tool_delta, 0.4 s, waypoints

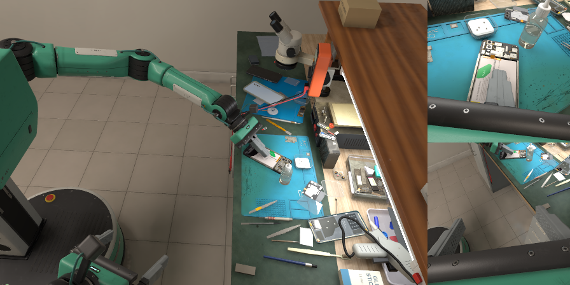R -143 551 254, 35 56 75, 91 -2 -42, 110. L 179 808 718, 68 54 -50, -59 0 -81, 0. Camera 832, 0 73 69, 100 0 0

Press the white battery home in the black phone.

R500501501500500500500 L486500508500498500500
